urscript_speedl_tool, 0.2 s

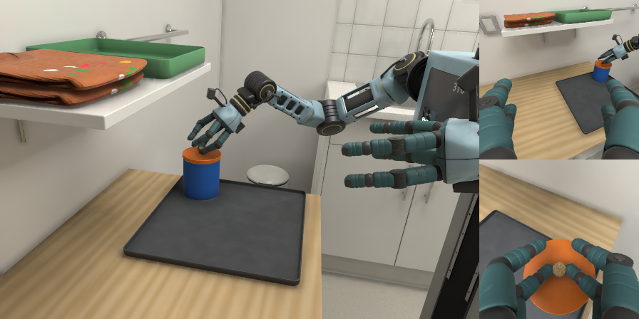R -88 347 915, -70 68 -24, -32 0 95, 30, tips 19 -23 131, 19 23 131, -19 15 130, -19 -15 130. L 174 163 435, -82 27 50, 53 5 85, 112, tips 19 66 131, 19 -66 131, -19 -66 131, -19 66 131. Base. Camera 499, 2 39 92, 100 -6 0

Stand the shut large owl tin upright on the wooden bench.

speedl(in_tool([-0.020, 0.000, 0.026, 0.00, 0.00, 0.00]), a=5) # right
rq_move(188) # right
set_thumb([0.000, 0.000, 0.000]) # right
set_index([0.000, 0.000, 0.000]) # right
set_middle([0.000, 0.000, 0.000]) # right
set_ring([0.000, 0.000, 0.000]) # right
speedl(in_tool([0.000, 0.000, 0.000, 0.00, 0.00, 0.00]), a=5) # left
rq_move(0) # left
set_thumb([0.000, 0.000, 0.000]) # left
set_index([0.000, 0.000, 0.000]) # left
set_middle([0.000, 0.000, 0.000]) # left
set_ring([0.000, 0.000, 0.000]) # left
set_base([0.000, 0.000, 0.00])
